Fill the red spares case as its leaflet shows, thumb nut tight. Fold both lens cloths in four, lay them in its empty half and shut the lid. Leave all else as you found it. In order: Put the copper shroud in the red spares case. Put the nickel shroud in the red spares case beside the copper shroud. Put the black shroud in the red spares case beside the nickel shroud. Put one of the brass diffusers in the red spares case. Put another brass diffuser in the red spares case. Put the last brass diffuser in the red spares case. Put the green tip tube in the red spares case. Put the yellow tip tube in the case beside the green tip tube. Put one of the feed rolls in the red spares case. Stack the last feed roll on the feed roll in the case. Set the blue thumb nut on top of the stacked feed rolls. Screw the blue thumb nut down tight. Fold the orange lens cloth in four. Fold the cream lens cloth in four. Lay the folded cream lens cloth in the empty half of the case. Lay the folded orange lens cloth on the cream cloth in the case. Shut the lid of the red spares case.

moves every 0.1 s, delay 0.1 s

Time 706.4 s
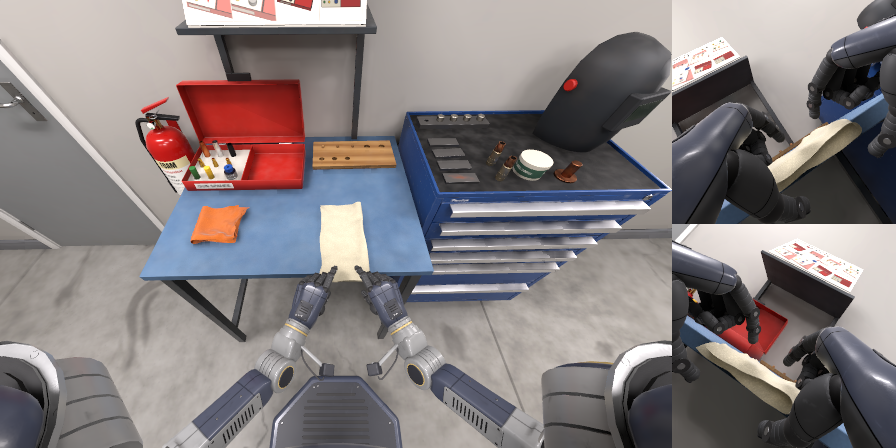C552 R515656317459551576476414545045t515506624i515588625m506544574r490540566l478539560e592619219 L495656317537551577478586454045t515494624i515412625m507456574r490460566l479461560e422625211 E500552

hold
hold
hold
R500500502 L499500502
R500500504 L499500504
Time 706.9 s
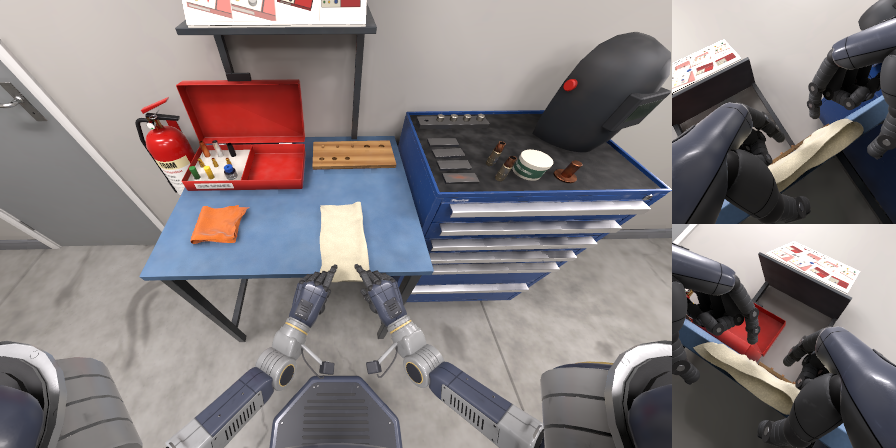C552 R515656318459550576477413544045t515506624i515588625m506544574r490540566l478539560e592619219 L495656318537550578478587455045t515494624i515412625m507456574r490460566l479461560e422626212 E500552

R500500505 L500499505
R500499505 L500499505
R500499505 L500500505
R499499505 L500500505
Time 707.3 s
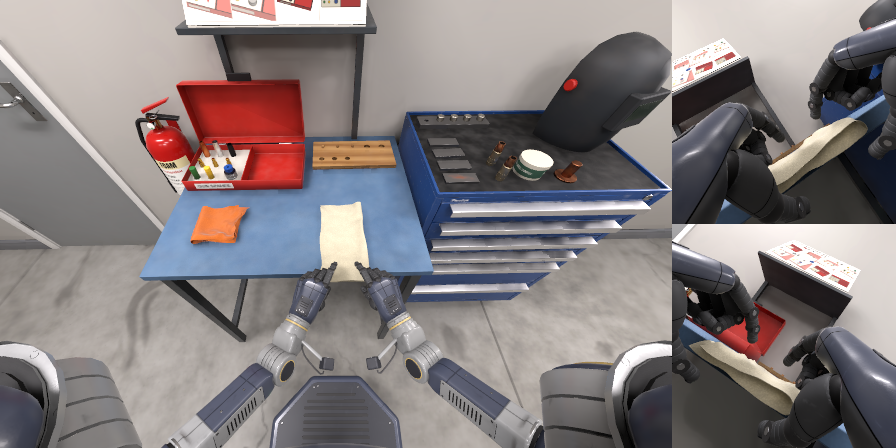C552 R515656321459550576477413544045t515506624i515588625m506544574r490540566l478539560e591620221 L495656320537550578478586455045t515494624i515412625m507456574r490460566l479461560e423627213 E500552

R499498505 L500498505
R500497504 L499497505
R500497504 L499496504
R500497504t500504500i500497500 L500496504t500496500i499504500
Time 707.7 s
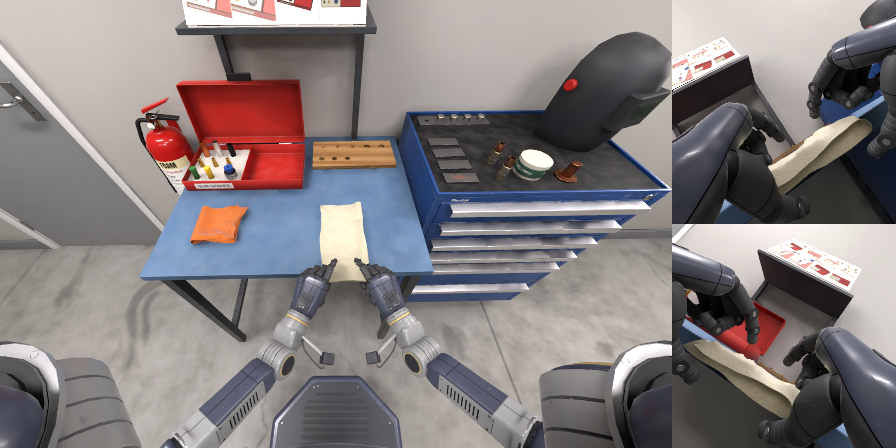C552 R515655323459550576477413544045t515506624i515588625m506544574r490540566l478539560e590621221 L495655322537550578478586455045t515494624i515412625m507456574r490460566l479461560e424627214 E500552

R500497502t500506500i500495500 L500497502t500494500i499505500
Ri500495500 L499498499i500505500
R500498498t500501500i500499500 Lt500499500i500502500
R500498498t500505500i500495500m500500499r500500499l501500499 L499499498t501495500i501506500m500500499r500500499l500500499
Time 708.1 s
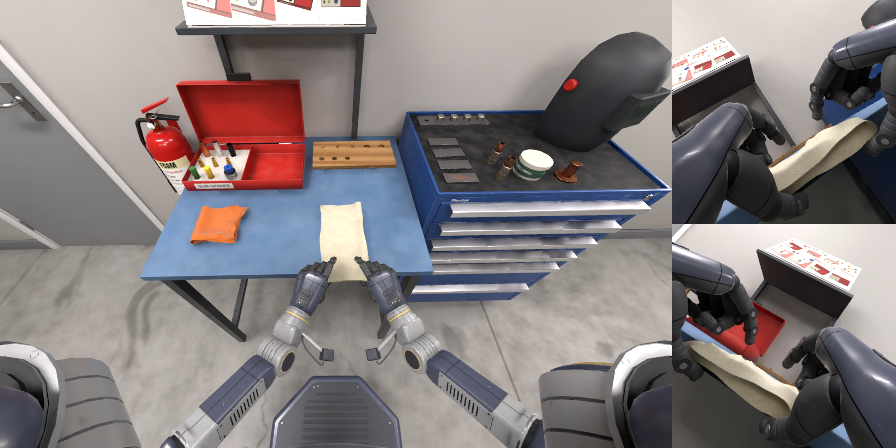C552 R515654324459550576477413544038t515511624i515584625m506544574r490540566l478539560e590621221 L495654323537550578478586455037t515489624i515417625m507456574r490460566l479461560e424627214 E500552

R501498498t501500500i500499500m499500500r500499500l501500500 L499498498t501500500i500501500m499500500r500500501l501500500
R501498498t500504500i500494500m500500499r500500499l500500499 L499498498t500495500i500505500m500500499r500500499l500500499
R501498498t500503500i500495500m500500501r500500501l500500501 L499498498i500505500m500500501r500500501l500500501
Rt500504500 L499498498
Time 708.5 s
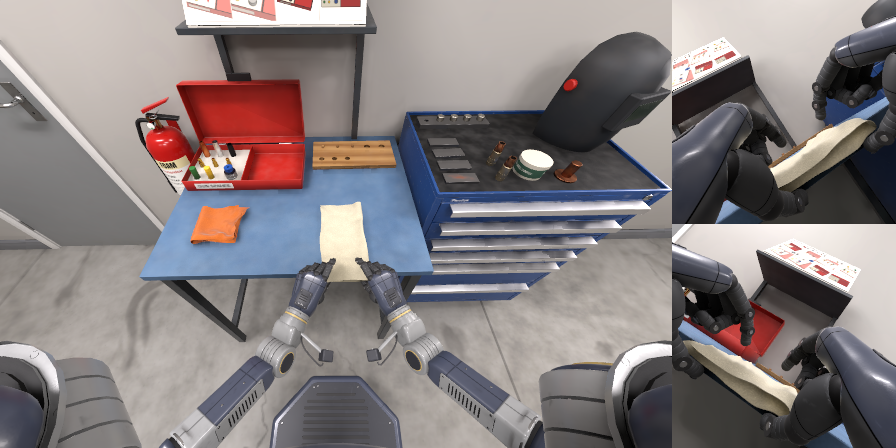C552 R515654323459550576477413544035t515512624i515581625m506544574r490540566l479539559e591621221 L494654323537550578478586455034t516487624i515420625m506456574r490460566l479461559e424627214 E500552

R500498498t500504500i500495500 L500497498t500496500i500504500
R500497498t500504500 L500497498t500496500i500503500
R501498498t500504500 L499498498t499500500i500501500
R501498498i500497500m500500499r500500499l500500499 L499499498t500496499i500505499m500500499r500500499l500500499
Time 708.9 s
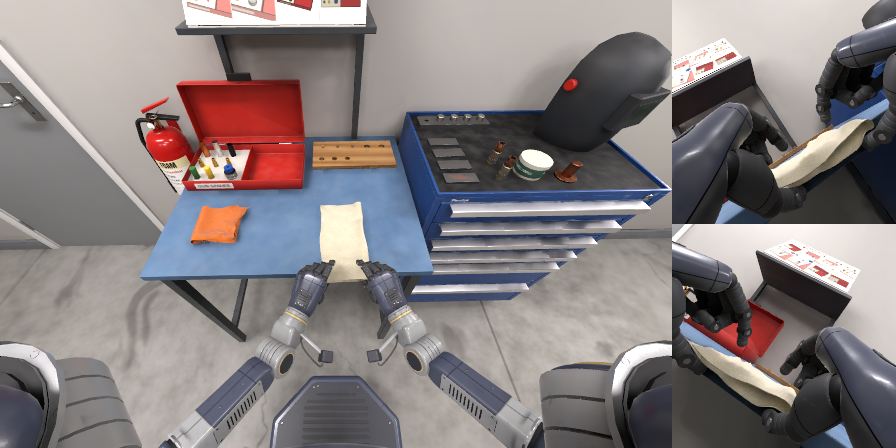C552 R516653323459550576477413544025t515518624i515574625m506543575r490540566l479539560e591620220 L494653322537550578478587455025t515482625i515426625m506457575r490460566l478461560e423626213 E500552

L499499498t500498500i500503500
R500499498t500504500i500495500 L499499498t500495500i500504500
R500499498t500505500i500495500 L499499498t500496500i500503500
R500499498i500495500r500500501 L499499498t500496500i500504500m500500501r500500501
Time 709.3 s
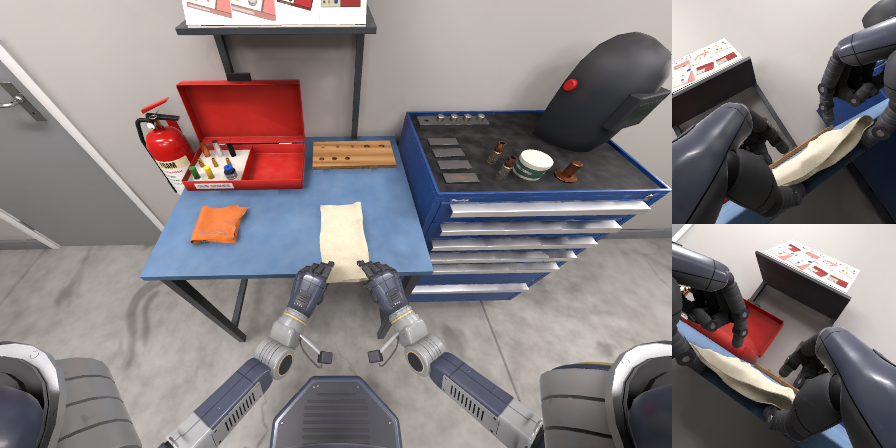C552 R516652323459550576477413544022t515521624i516571626m506543574r490540566l479539559e591620220 L494652322537550578478586455021t515479624i515429625m506457574r490460566l478461559e423626213 E500552

R500499498t500505500m500500501 L499498498t500496500
R501499498t500503499i500496499m500500501r500501500 Lt500499500i499500500
Rt499502500i499499500r500501500 Lt500496499i500504499m500500499r500500499
R500499499t500502499i500497499m500500499r500500499 Lt500498500i500501500m500499500r500500499
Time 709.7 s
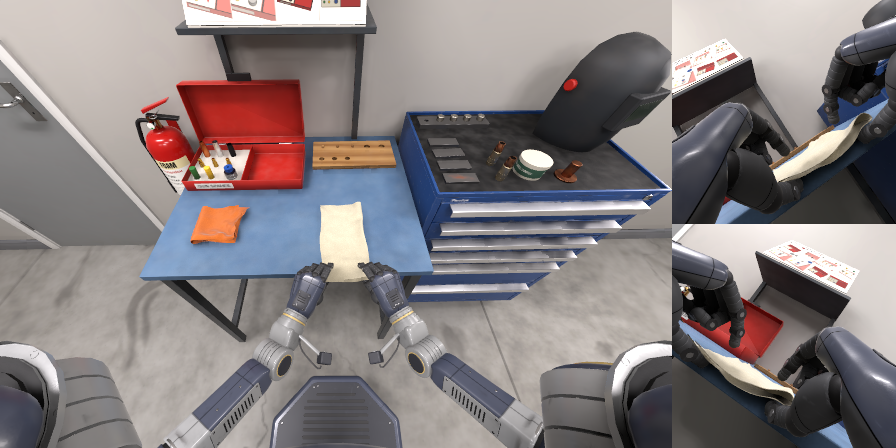C552 R516652322459550576477413544013t515526624i516566625m506543574r490540566l479539559e592619220 L493652322537550578478586455015t515475624i515432625m506457574r490460566l478461559e423626212 E500552

Rt500506499i500493499m500500497r500500498l500501499 Lt500498500i500503500
Rt500501500i500501500m500501500r500499500l500500501 Lt500495499i501506499m500500498r500500498l501499499
Rt500499501m500500501r500500501 Lt500499500i500501500m499500500r500500501l501500500
Lt500501500i500498500m500500501r500500501
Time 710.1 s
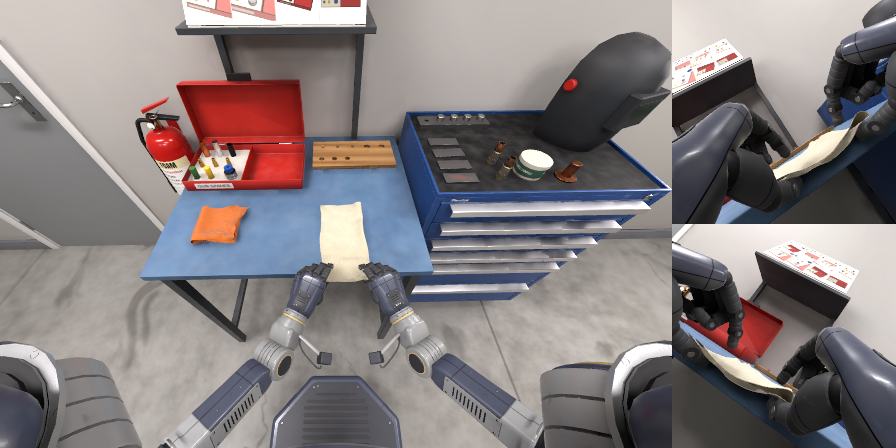C552 R516652322459550576477413544007t515530623i516562625m506543572r490540565l478539559e592619220 L493652322537550578478586455011t515472624i515436625m506456574r490460565l478461559e423626212 E500552

Li499496501
hold
hold
Rt500505500i500497500 Lt500497501i500504500
Rt500506500i500496500 Lt500496501i501505500
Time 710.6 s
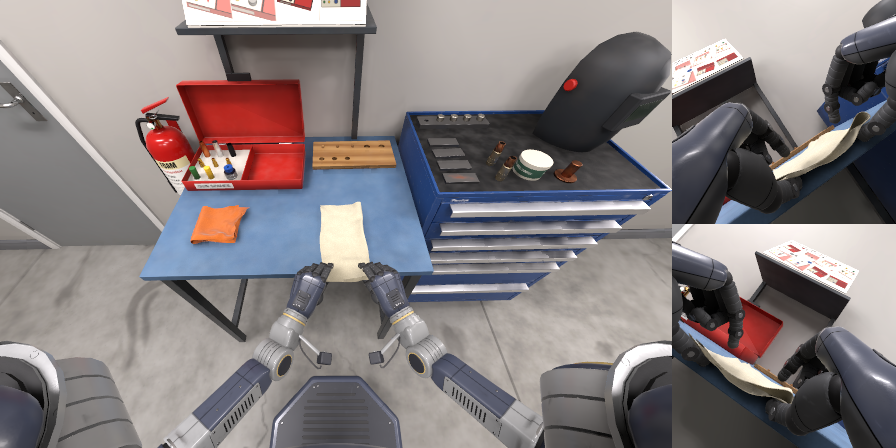C552 R516652322459550576477413544012t515528625i515566625m506543574r490540566l478539560e592619220 L494652322537550578478586455013t515473624i515434626m507456575r490460566l479461559e423626212 E500552

Rt500506500i500496500 L499499499t500496500i501506500
Rt500505500i500496500 Lt500494500i501505500
Rt500505500i500496500 Lt500495500i500505500
Rt500505500i500496500 Lt500495500i500505500
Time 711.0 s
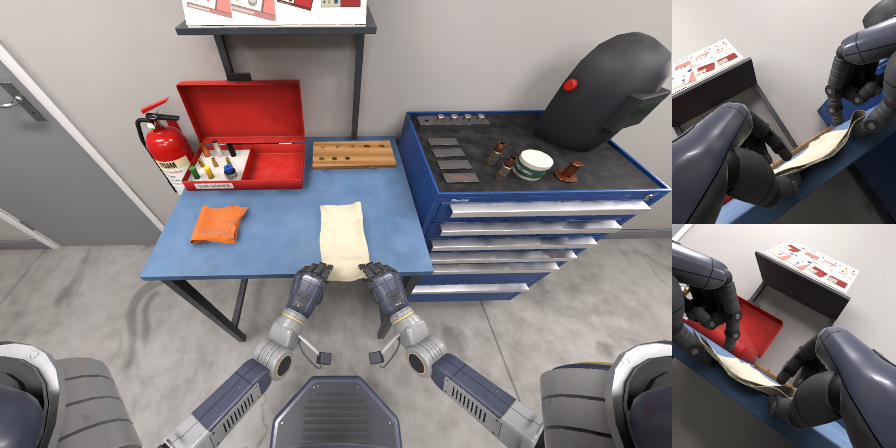C552 R516652322459550576477413544003t515534625i516562625m506543574r490540566l478539560e592619220 L493652321537550578478586455005t515468624i516440626m507456575r490460566l479461559e422626212 E500552

Rt500506499i501495500 Lt499494500i500506500
R500499500t500506499i501495500 Lt500494500i501506500
Rt499506499i500495500 Lt500493499i501506499
Rt499506500i500495500 Lt500491499i501506498
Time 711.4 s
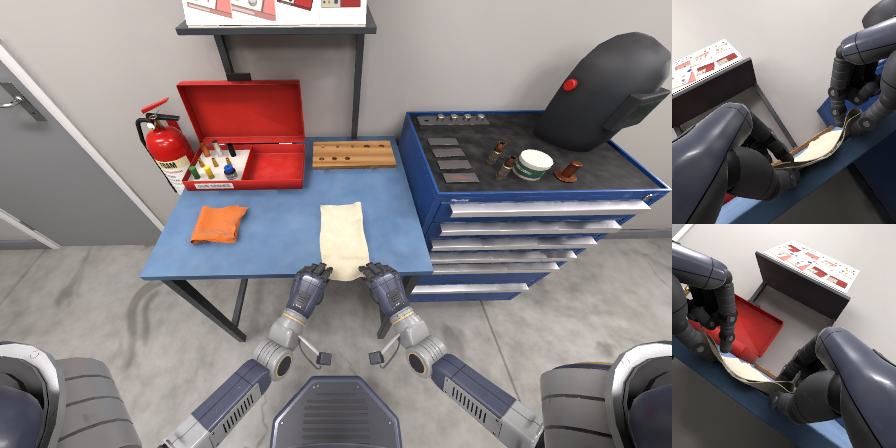C552 R516652322459550576477413544000t516538625i516556626m506543574r490540566l478539560e592619220 L493652321537550578478586455000t515464625i516446626m507456575r490460566l479461559e422626212 E500552

Rt499507499i500495499 Lt500491499i501506498
Rt499508499i501494498 Li501505499
Rt500507498i501495499 Lt499493497i500503499
Rt500510496i502491497m500500499r500500499l501501499 Lt500488496i501508498m500500498r500500499l500500499
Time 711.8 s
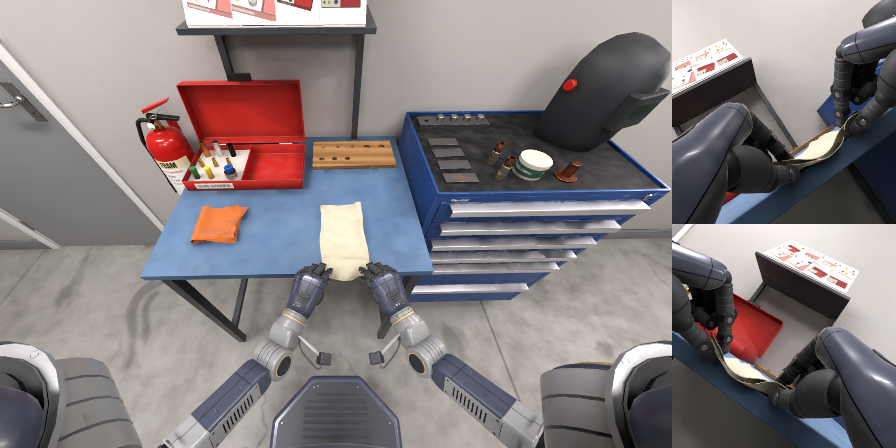C552 R516652322459550576477413544000t516539626i516554626m506543574r490540566l478539560e592619220 L493652321537550578478586455000t516462626i517447626m507456575r490460566l479461559e422626213 E500552

Rt500514495i502486496m500500497r500500497l501500497 Lt501483494i502512496m500500497r500500497l500500497
Rt500515494i502486495l501500497 Li502512495m500500497
Rm500500497r500500497l501500497 Lm500500497r500500497
R500500501m500500497r500500497l501500497 Lm500500497r500500497l501499498
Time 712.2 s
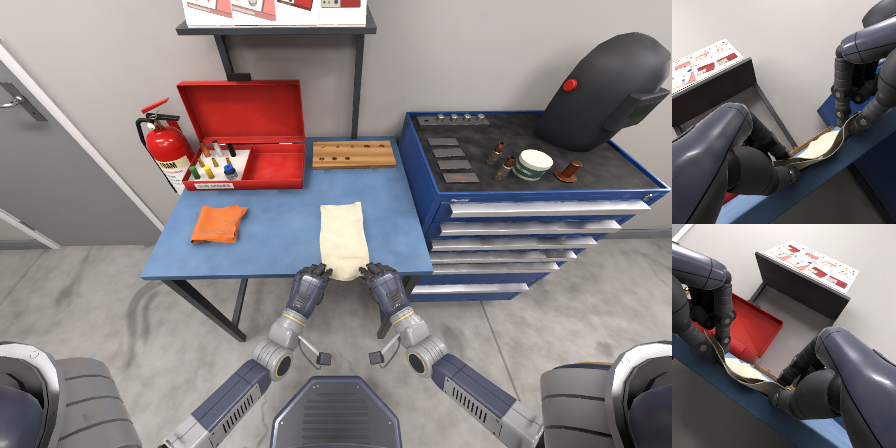C552 R516652322459550576477413544000t516538626i516553626m506543572r490540564l479539558e592619220 L493652321537550578478586455000t516462626i517449626m507456572r490460563l479461557e422626212 E500552

Rm500500497r500500497 L500499502i502512496m500500497l501499498
R500501501m500500497r500500497l500500498 Lm500500497r500500497l501499498
Rm500500497r500500497l500500498 L499500501m500500497r500500497l500500498
R501502501m500500497l500500498 Lm500500497l500500498
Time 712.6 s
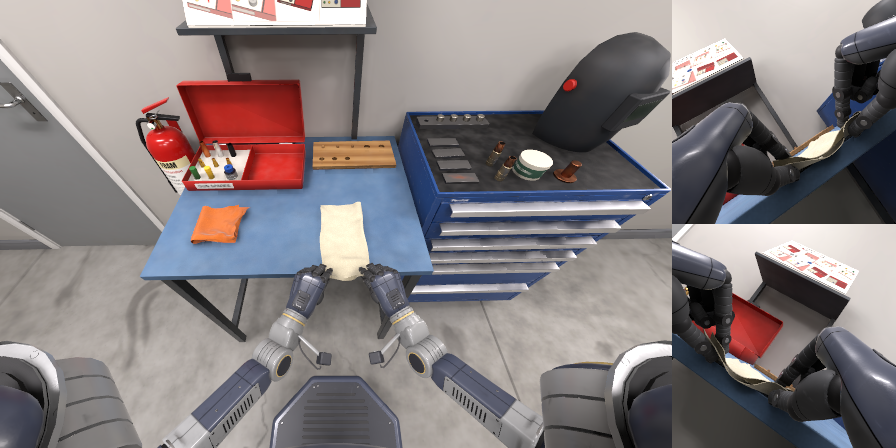C552 R516652322459550576477413544000t516538625i516553626m506543568r490540560l479539555e592619220 L493652322537550578478586455000t516462626i517449626m507456568r490460560l479460555e422626213 E500552

R501502500m500500497r500501498l500501498 L499502500m500500497r500499498l500500498
R501502500m500500497 L499502500m500500497l500499498
R500502500m500501498r499501498l500501499 L499502500r499499499
R500502499r499501499l500501499 L499502499m500499498r499499499
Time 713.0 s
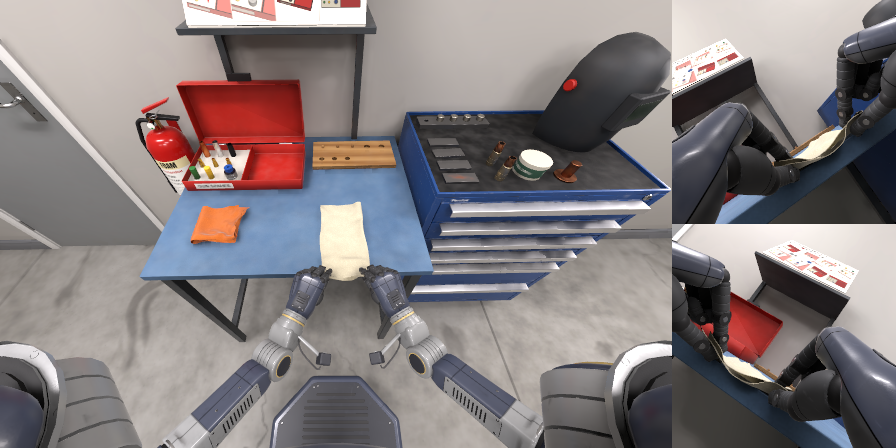C552 R517652322459550576477413544000t516538625i516553626m506544564r491541558l479540552e592619220 L493652321537550578478587455000t516462626i517449626m507456564r491459558l479460552e422626212 E500552

Rm500501499 Ll500499499
R500501499t500514496i502489496r500501499l500501499 Lt501484495i502510496r500499499
Rt500511497i501492498r500502499l500501500 Lt500488497i501507498m500500501r500498499l500499500
R500500499t500510497i501493498m500500502r500501501l500500501 Li501506498m500501502r500499501l500500502
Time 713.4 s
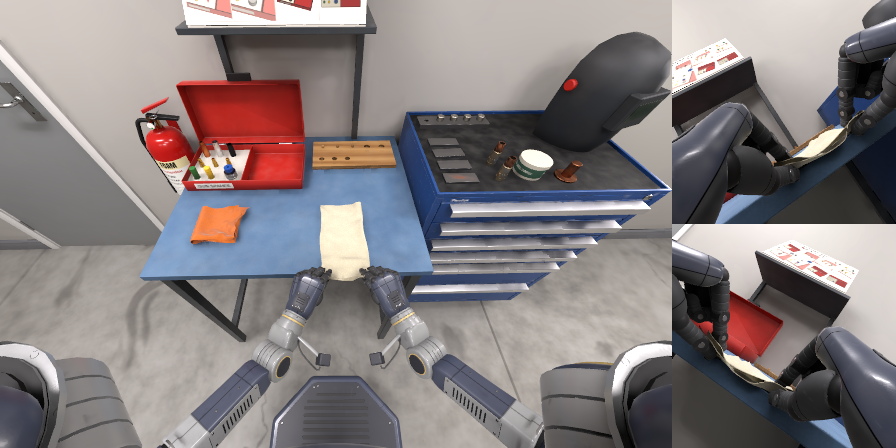C552 R517653322459550576477413544000t516538626i516553626m506545563r490542556l478542551e592619220 L493653321537550578478587455000t516463626i517449625m507455563r490458556l478458551e422626212 E500552

Rm500499503r500500502l501499502 L500500499t500487497i501507498m500501503r500500502l501501502
Rm500499503r500499503l501499502 Lm500501503r500501502l501501502
Rm500500502 Lr500501502
Rm500500502l500500501 Ll500500501
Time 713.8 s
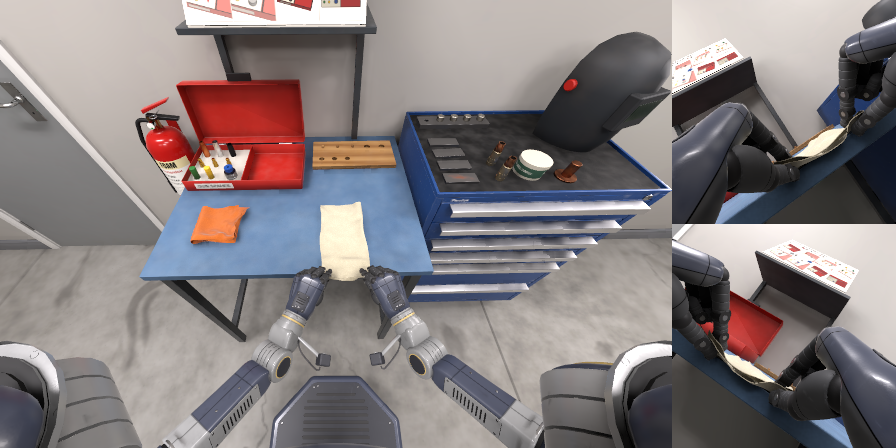C552 R517653322459550576477413544000t515538626i516553626m506544566r490542559l479541553e592619220 L493653321537550578478586455000t515461626i516448626m507456566r490458559l479459553e422626212 E500552

Lm500500501
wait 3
R500493500 L500493500
R500487501 L500487501
R500484502 L499485502
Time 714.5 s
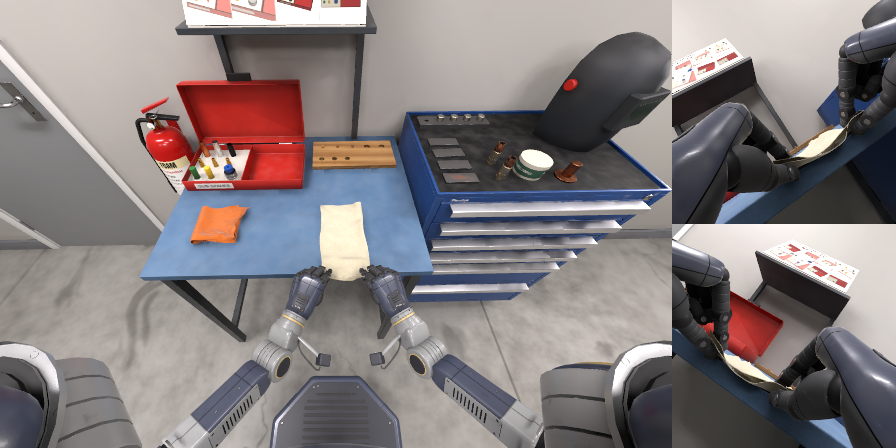C552 R517651322459550576477413544000t515538626i516553626m506544567r490542559l478541554e592619219 L493651321537550578478586455000t515461626i516448626m507456567r490459560l478459554e422625211 E500552

R500484502 L499485502
R500484502 L500485502
R500484501 L500485502
R500482501 L499482502
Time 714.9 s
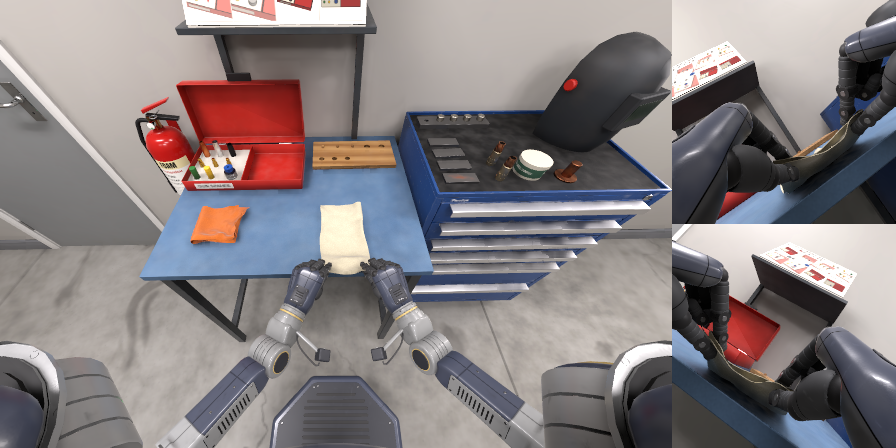C552 R517645323459550576477413544000t515538626i516553626m506544567r490542559l478541554e593618218 L493645322537550578478586455000t515461626i516447626m507456567r490459560l478459554e422625211 E500552

R500480502 L499480502
R499480502 L500480501
R499480502 L500480502
R500480502 L500480502
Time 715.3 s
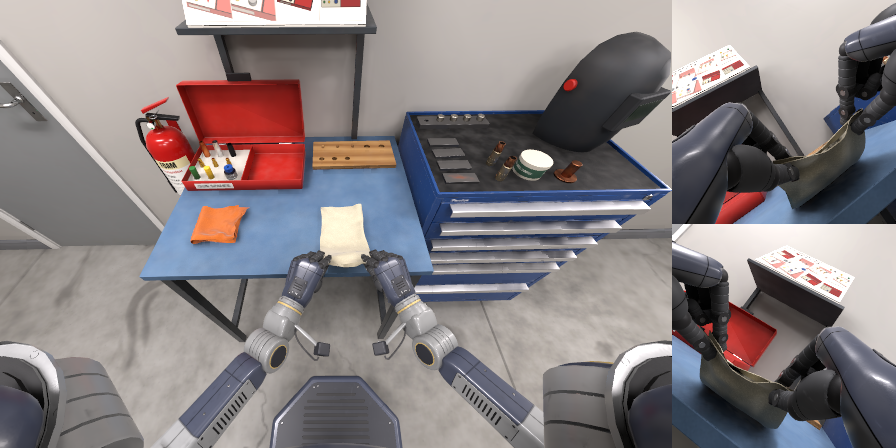C552 R517637324459550576477413544000t515538626i516553626m506544567r490542559l478541554e592618216 L493637323537550578478586455000t515461626i516447626m507456567r490459560l478459554e423625209 E500552

R500479502 L500479502
R500479502 L500479502
R500481502 L499481502
R500488501 L499489501
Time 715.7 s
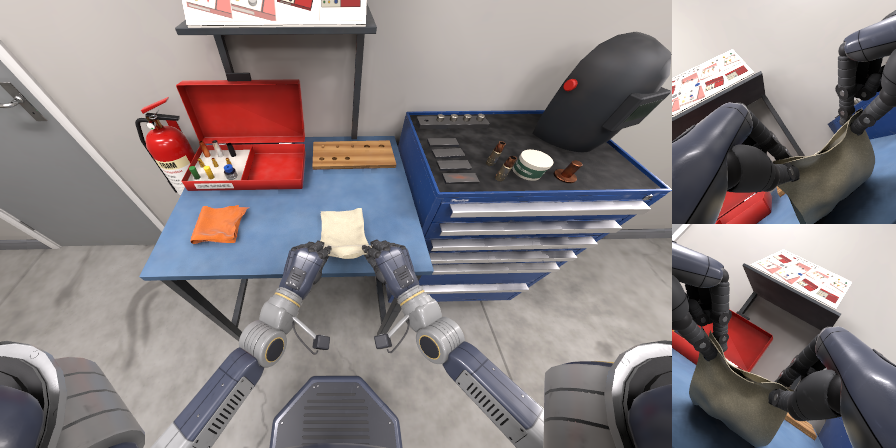C552 R517629325459550576477413544000t515538626i516553626m506544567r490542559l478541554e591618214 L493628325537550578478586455000t515461626i516447626m507456567r490459560l478459554e425625208 E500552

L500496500
L500499499
hold
R499500499
hold
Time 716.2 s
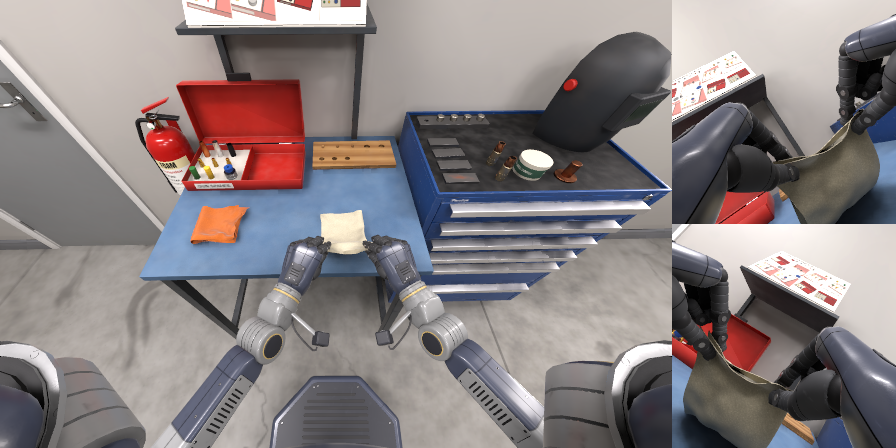C552 R517626326459550576477413544000t515538626i516553626m506544567r490542559l478541554e591618214 L493626325537550578478586455000t515461626i516447626m507456567r490459560l478459554e426625208 E500552

R500498499e502497501 L500498499
R500492499e502491501 L500492499e498492501
R500484499e501484501 L500484499e498484501
R499478499e500480500 L499478499e500480500
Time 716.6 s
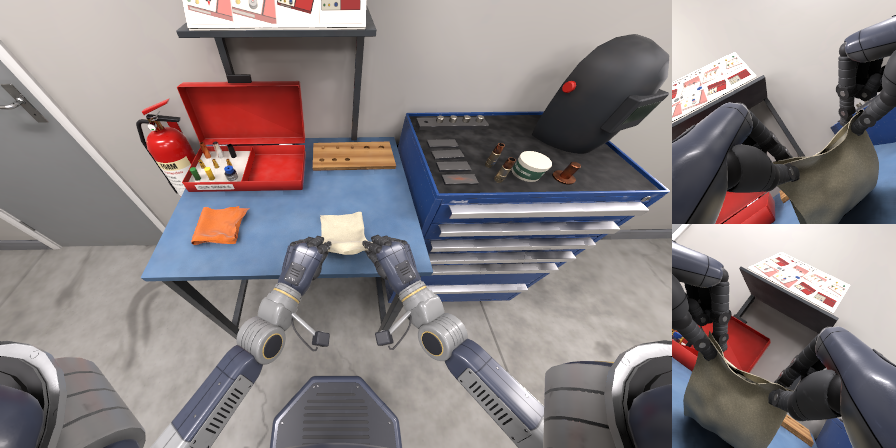C552 R517625326459550576477413544000t515538626i516553626m506544567r490542559l478541554e591618214 L493625325537550578478587455000t515461626i516447626m507456567r490459560l478459554e426625208 E500552

R499473499e499480499 L499473499e502479499
R500475499e499480499 L500475499e502480499
R500478499e499480499 L500478499e501480500
R500481499e500480500 L500481499e500480500
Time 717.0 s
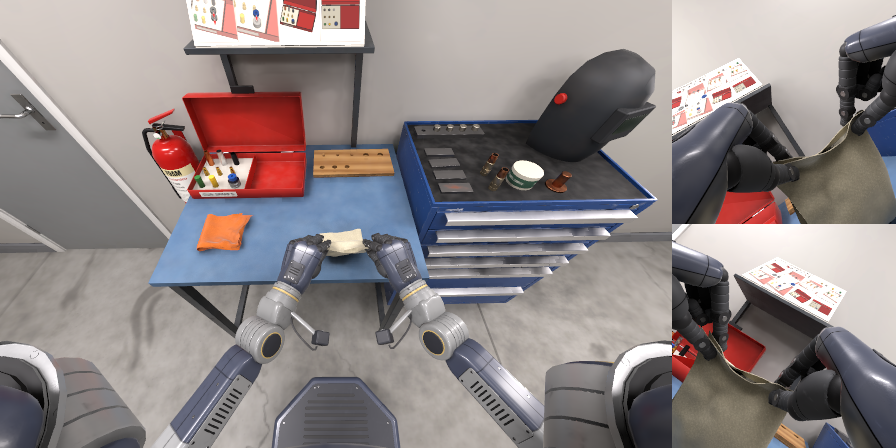C552 R517624326459550576477413544000t515538626i516553626m506544567r490542559l478541554e591619214 L493624325537550578478586455000t515461626i516447626m507456567r490459560l478459554e426626208 E500552

R500480499e500480500 L500481499e499480500
R500480499e500480500 L500481499e500480500
R500480499e500480501 L500480499e500480500
R499484499e501480502 L499484499e498480501
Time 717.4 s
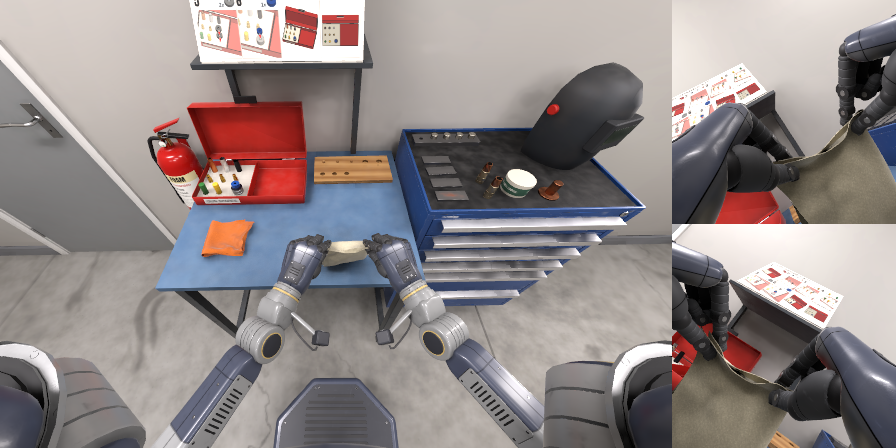C552 R517624325459550576477413544000t515538626i516553626m506544567r490542559l478541554e591618213 L493624325537550578478586455000t515461626i516447626m507456567r490459560l478459554e426625208 E500552

R499491499e501484502 L499491499e497484502
Re501493501 L500497499e499493501
L500499500
R500499500
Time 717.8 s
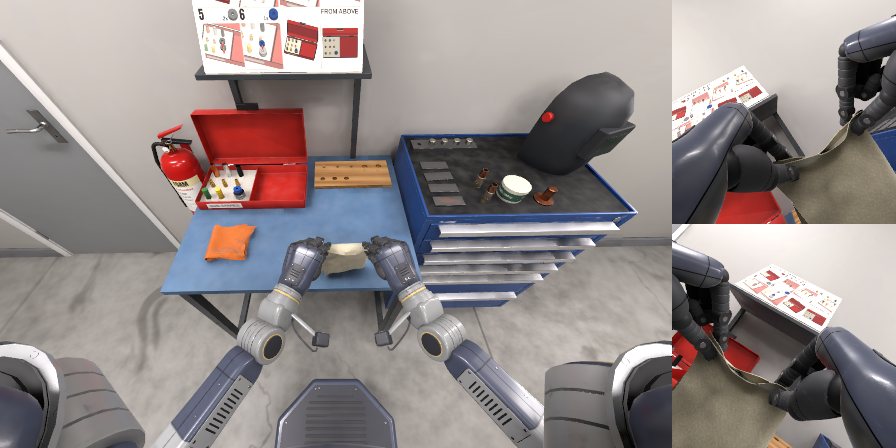C552 R517626325459550576477413544000t515538626i516553626m506544567r490542559l478541554e591618214 L493626325537550578478586455000t515461626i516447626m507456567r490459560l478459554e425625208 E500552

hold
R500499499
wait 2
R500493495 L500493495
R500488491 L500488491
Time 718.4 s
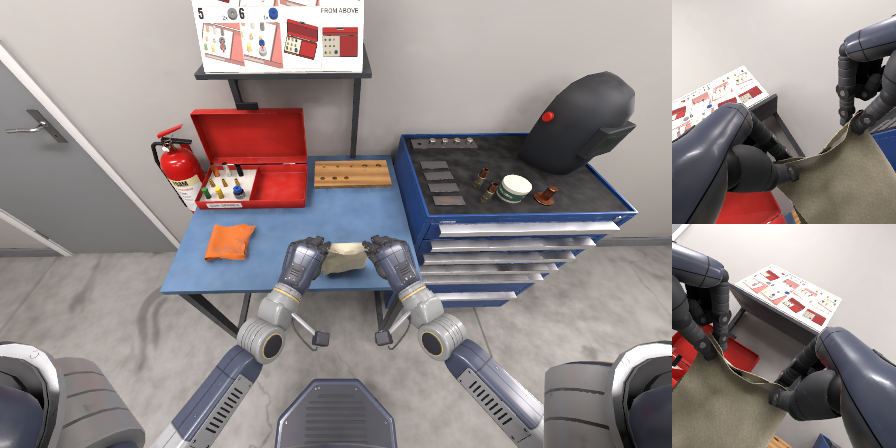C552 R517626325459550576477413544000t515538626i516553626m506544567r490542559l478541554e591617213 L493626325537550578478586455000t515461626i516447626m507456567r490459560l478459554e426625208 E500552

R500486489 L499486489
R500485489 L499485489
R500485490 L499485489
R500486490 L500487490501501499500
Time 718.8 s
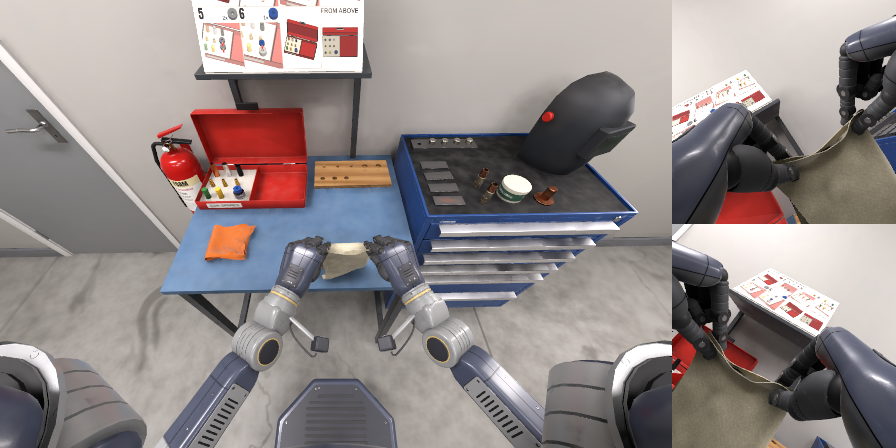C552 R517619321459550576477413544000t515538626i516553626m506544567r490542559l478541554e590616208 L493619321537550578478586455000t515461626i516447626m507456567r490459560l478459554e427623203 E500552

R499489491 L500488491
R499490492 L500490492500500500500
R500491492 L500491493
R500491492 L500491492
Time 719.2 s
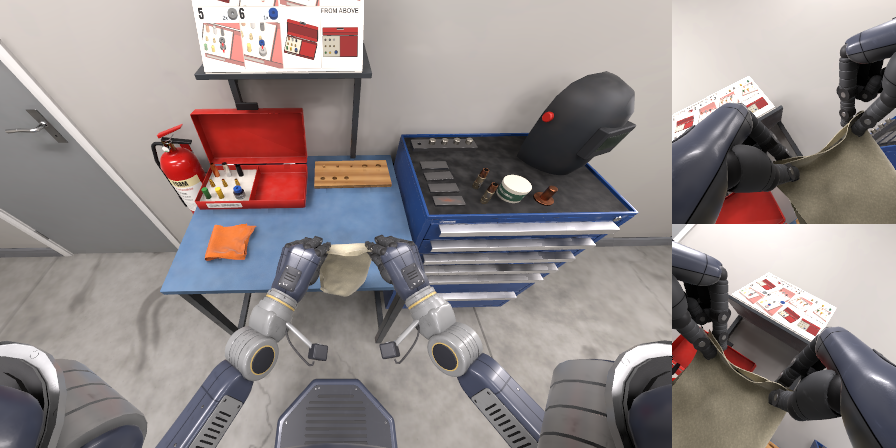C552 R517615318459550576477413544000t515538626i516553626m506544567r490542559l478541554e590614205 L493615318538549578479587455000t515461626i516448626m507456567r490459560l478459554e427622200 E500552

R500491493 L500491492
R499491492 L499491492
R500491492 L500491492
R500492493 L500492493
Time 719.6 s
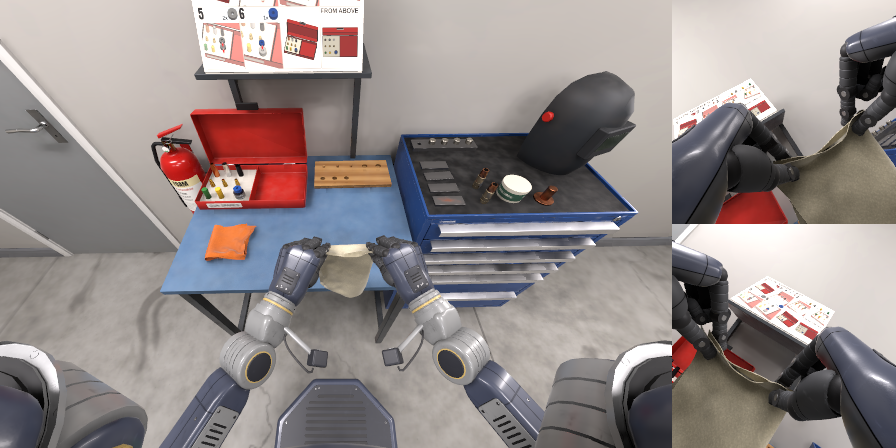C552 R517611315459550576477413544000t515538626i516553626m506544567r490542559l478541554e589612201 L493611314538550578478587455000t515461626i516448626m507456567r490459560l478459554e429619196 E500552

R500494496 L500495496
hold
hold
hold
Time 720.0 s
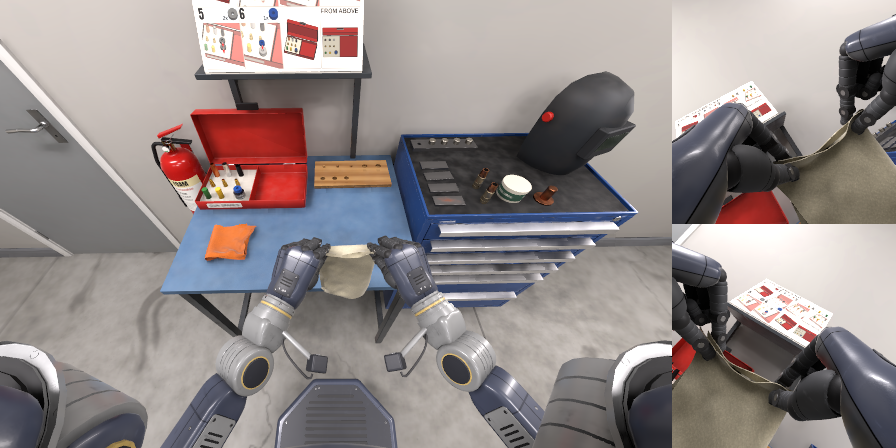C552 R517609313459550576477413544000t515538626i516553626m506544567r490542559l478541554e589611200 L493609313538550578478587455000t515461626i516448626m507456567r490459560l478459554e429618195 E500552

hold
R499500499
R499501499
R499501500500500499500
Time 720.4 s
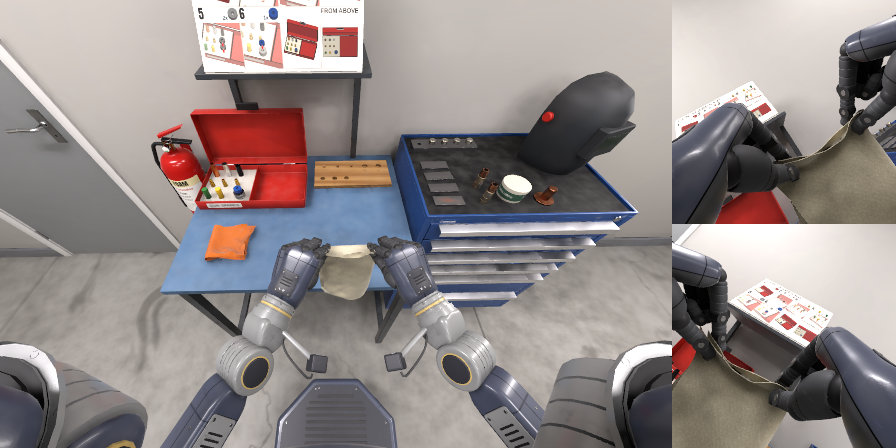C552 R517609313459550576477413544000t515538626i516553626m506544567r490542559l478541554e589611200 L493609313538550578478587455000t515461626i516448626m507456567r490459560l478459554e429618195 E500552

hold
hold
hold
R500499499
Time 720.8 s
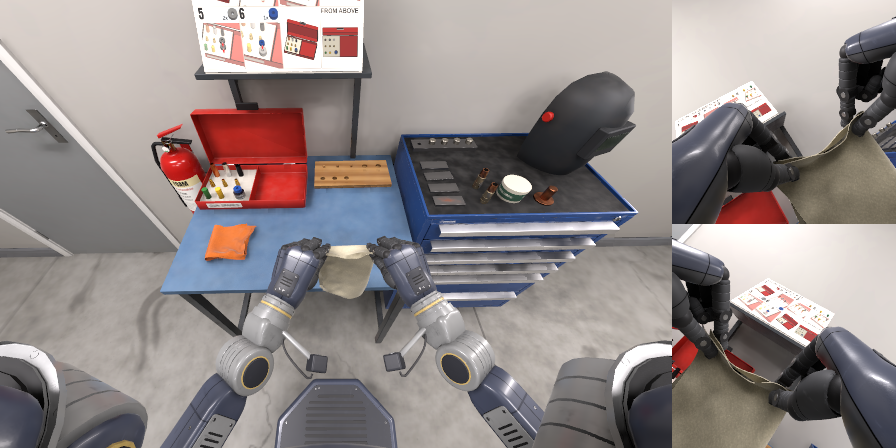C552 R517610313459550576476414544000t515538626i516553626m506544567r490542559l478541554e589611200 L493609313538550578478587455000t515461626i516448626m507456567r490459560l478459554e429619195 E500552

hold
hold
hold
hold
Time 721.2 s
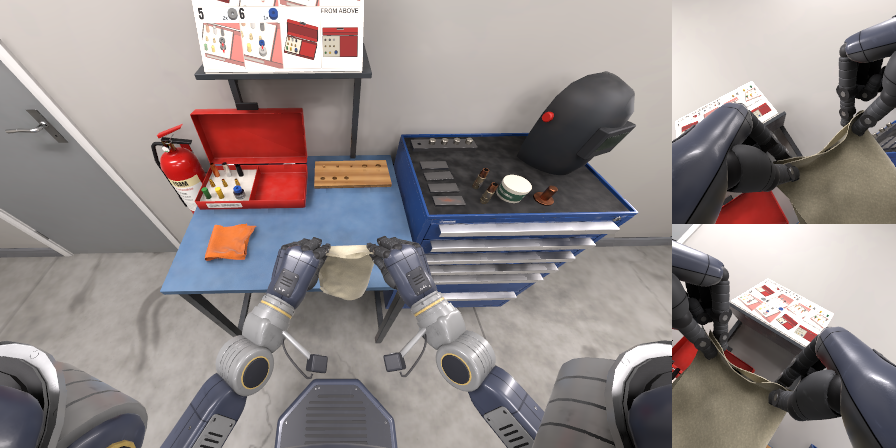C552 R517609313459550576476413544000t515538626i516553626m506544567r490542559l478541554e589611200 L493609313538550578478587455000t515461626i516448626m507456567r490459560l478459554e429619195 E500552

hold
hold
hold
hold
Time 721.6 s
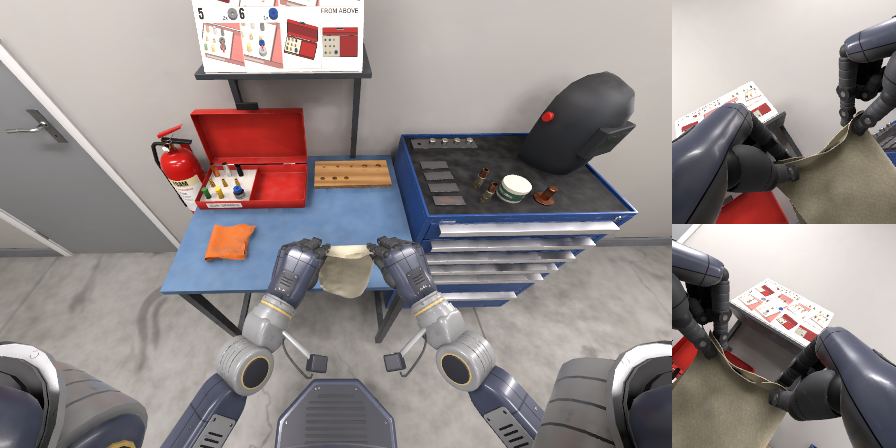C552 R517609313459550576476414544000t515538626i516553626m506544567r490542559l478541554e589611200 L493609313538550578478587455000t515461626i516448626m507456567r490459560l478459554e429619195 E500552

hold
hold
hold
hold
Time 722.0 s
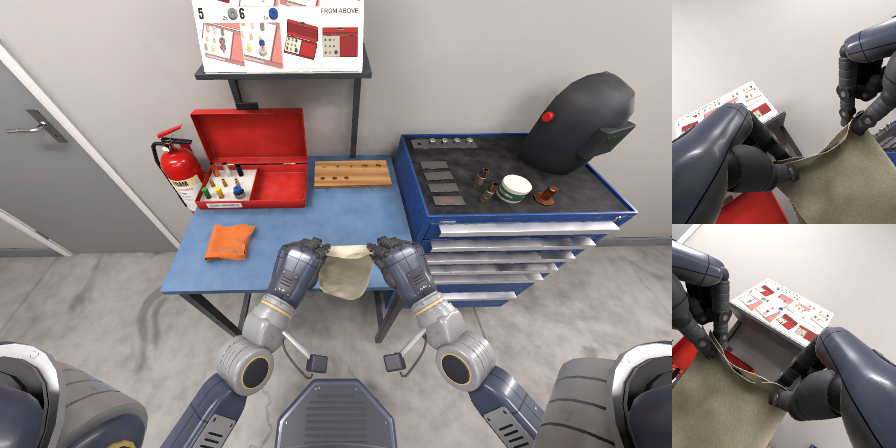C552 R517609313459550576476414544000t515538626i516553626m506544567r490542559l478541554e589611200 L493609313538550578478587455000t515461626i516448626m507456567r490459560l478459554e429618195 E500552

hold
hold
hold
hold
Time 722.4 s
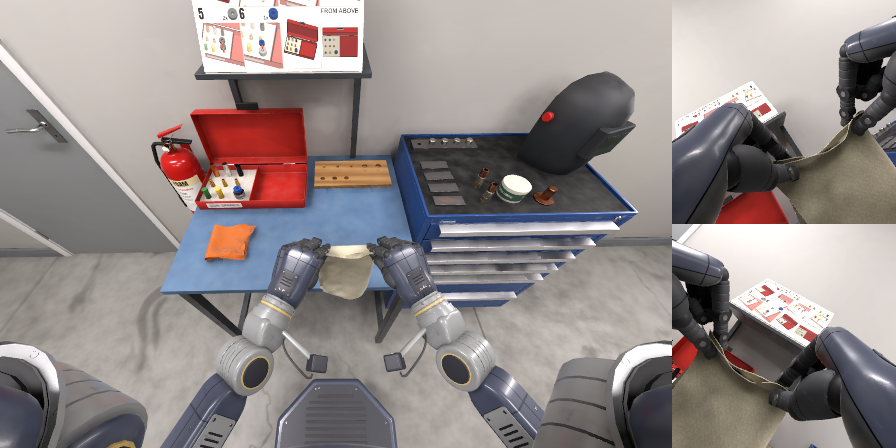C552 R517609313459550576476414544000t515538626i516553626m506544567r490542559l478541554e589611200 L493609313538550578478587455000t515461626i516448626m507456567r490459560l478459554e429619195 E500552

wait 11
R500506498 L500505497
R500512496 L500512496
R500514495 L500515495
R499514496 L500514496
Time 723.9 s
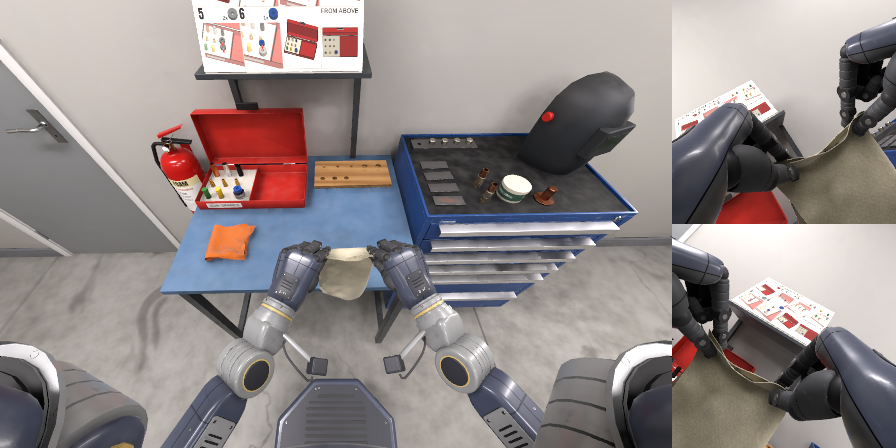C552 R517612313459550576476413544000t515538626i516553626m506544567r490542559l478541554e590610200 L493612312538550578479587455000t515461626i516448626m507456567r490459560l478459554e427618195 E500552

R499514499 L500514498
R500514501 L499513501
R500513502 L499513503
R500513503 L500513503
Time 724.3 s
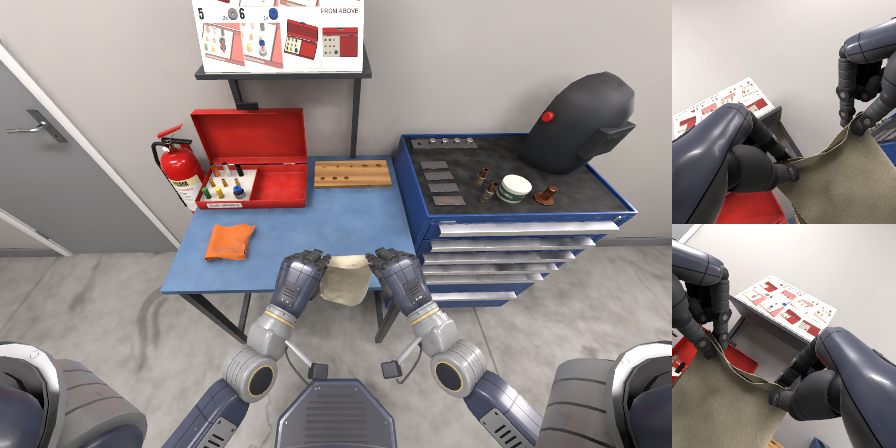C552 R517619312459550576476413544000t515538626i516553626m506544567r490542559l478541554e593610202 L493618311538550578479587455000t515461626i516448626m507456567r490459560l478459554e423618197 E500552

R499513503e504502508 L500513502
R499512503 L500512503
R500510508 L499510508
R500507514 L499507514499500500500
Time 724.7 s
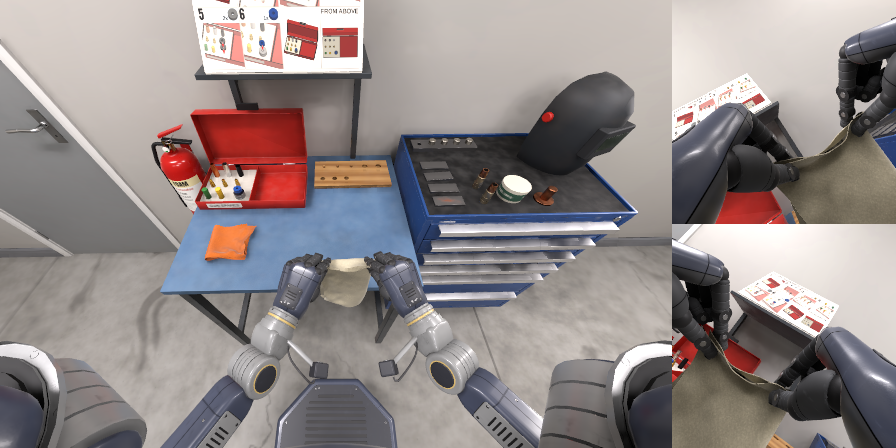C552 R517624313459550576476413544000t515538626i516553626m506544567r490542559l478541554e594611205 L493624313538550578478587455000t515461626i516448626m507456567r490459560l478459554e422619198 E500552

R499506516499500499500 L499506517
R499505517 L500505517499500501500
R499505517499500499500 L500505516499500501500
R500505516 L499505516499500501500
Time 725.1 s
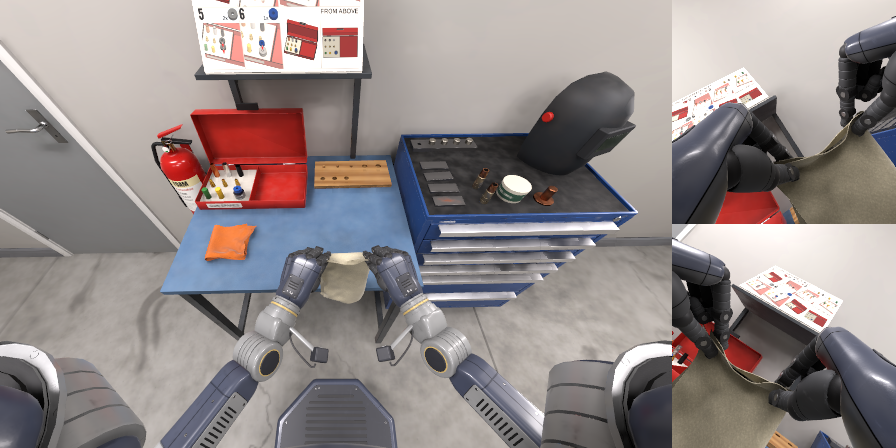C552 R517627321460551576475414545000t515538626i516553626m506544567r490542559l478541554e591616211 L493627320538551577478586454000t515461626i516447626m507456567r490459560l478459554e425624205 E500552

R500505515499500500500 L499505516499500501500
R499505516498500500500 L499505516
R499505517498501499500 L499506517498500501500
R500507518 L499507518
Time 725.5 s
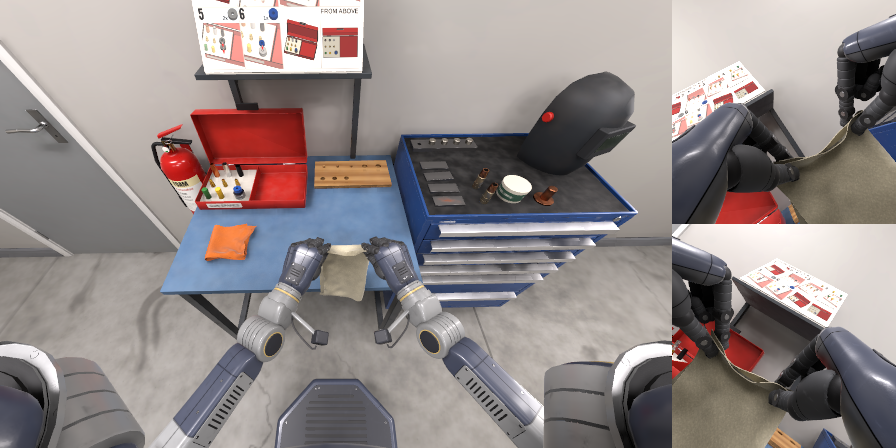C552 R516630329460553575475415547000t515538626i516553626m506544567r490542559l478541554e589620217 L492630328537553576477585453000t515461626i516447626m507456567r490459560l478459554e426627212 E500552

R500507518498500499500 L499506518498499501500
R499507518498500499500 L500507518498499501500
R500506518498500499500 L499506518498500501500
R500506516498500499500 L499506516498500501500
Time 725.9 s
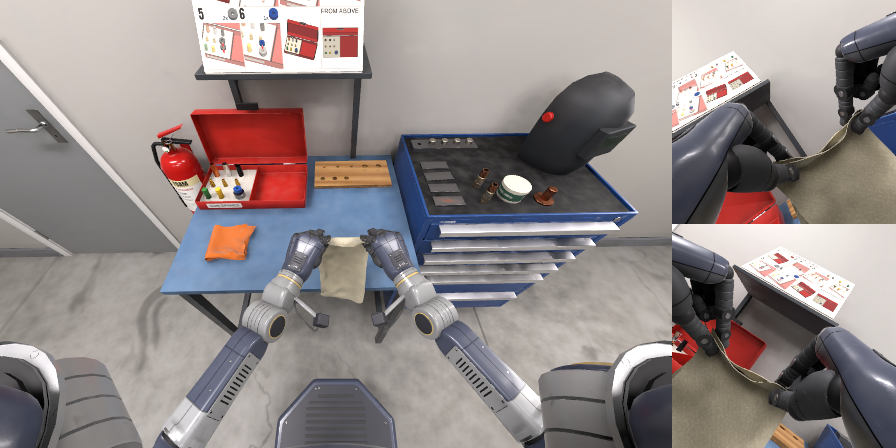C552 R516633336461556573474417549000t515538626i516553626m506544567r490542559l478541554e588623222 L492632335536555575476583450000t515461626i516447626m507456567r490459560l478459554e428629217 E500552

R499503509 L499503510
hold
R500499499
hold
